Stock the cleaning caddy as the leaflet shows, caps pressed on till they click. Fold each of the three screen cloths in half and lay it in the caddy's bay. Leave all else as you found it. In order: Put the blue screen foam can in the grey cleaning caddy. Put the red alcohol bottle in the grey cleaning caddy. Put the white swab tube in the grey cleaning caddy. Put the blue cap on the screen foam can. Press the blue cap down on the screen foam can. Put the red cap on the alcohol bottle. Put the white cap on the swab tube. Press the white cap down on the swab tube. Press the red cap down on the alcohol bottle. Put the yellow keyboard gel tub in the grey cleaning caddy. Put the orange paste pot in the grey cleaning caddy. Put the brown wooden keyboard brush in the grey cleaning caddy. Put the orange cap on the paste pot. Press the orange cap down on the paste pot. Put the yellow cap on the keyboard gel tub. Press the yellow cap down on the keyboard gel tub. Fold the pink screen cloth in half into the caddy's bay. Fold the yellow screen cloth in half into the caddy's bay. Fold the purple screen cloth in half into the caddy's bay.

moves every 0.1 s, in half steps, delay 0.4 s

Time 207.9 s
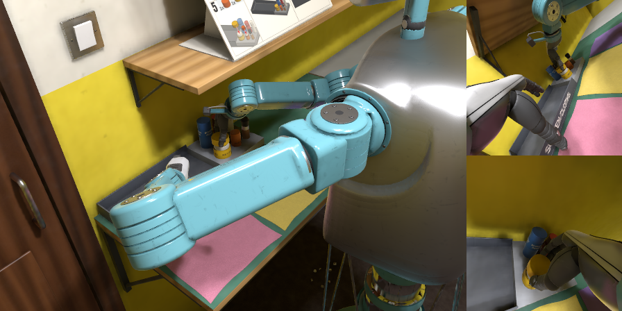C537 R475680515474597499487497599046t515515624i521576625m504576625e561647509 L455675453497593537509537408096t515512623i521394624m504394625e465604351

R500506502e499492512
R502508500
R500508502
R500510502
R500510500
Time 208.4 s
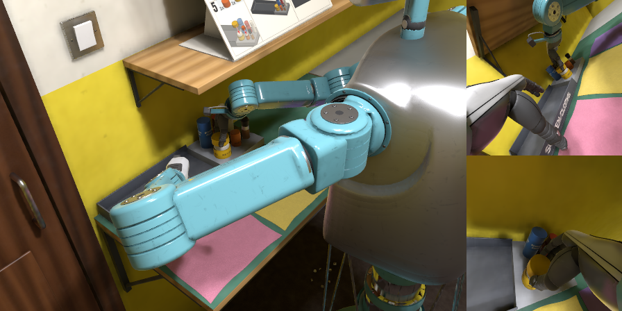C537 R475681515474597499487497599046t515515624i521576625m504576625e561646511 L455675453497593537509537408096t515512623i521394624m504394625e465604351

R500510500
R500510500
R500508500
R500506500
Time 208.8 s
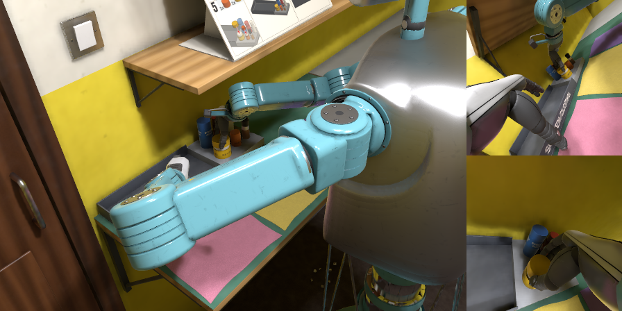C537 R475683515474597499487498599046t515515624i521576625m504576625e561646511 L455675453497593537509537408096t515512623i521394624m504394625e465604351

hold
hold
Rt501508499i500495499m501497499
R500502500t500503500i500498500m500499500
